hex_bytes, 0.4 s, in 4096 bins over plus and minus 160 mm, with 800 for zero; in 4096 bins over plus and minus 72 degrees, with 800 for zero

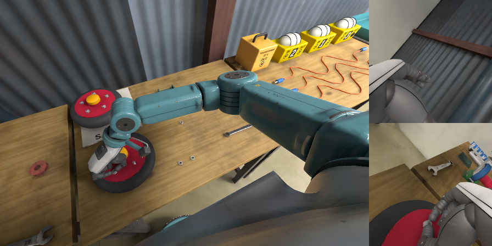R -221 480 161, 0 100 0, -84 0 -55, 2, tips 18 35 106, 18 60 107, 7 43 74. L -552 -97 72, -35 -2 94, 90 26 34, 96, tips 15 12 123, 21 -106 124, 4 -106 125. Base. Head -25 54. Camera 535, 0 81 59, 100 0 0

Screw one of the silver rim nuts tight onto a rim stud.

7FF7F080D808800C15FFF81D8A677E82A74977E8017FF7E4800800800800800800000800800800800800800800800800800800800800800
